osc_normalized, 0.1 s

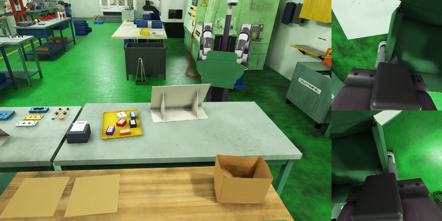R 472 -128 1030, 8 0 -100, 0 -100 0, 13. L 469 122 1030, 8 0 -100, 0 -100 0, 13. Base. Camera 2261 24 1695, -84 -23 -49, -27 96 2

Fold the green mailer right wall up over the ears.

[0.000, 0.000, 0.000, 0.000, 0.000, 0.000, 0.86, 0.000, 0.000, 0.000, 0.000, 0.000, 0.000, 0.85, 0.058, -0.198, 0.018]
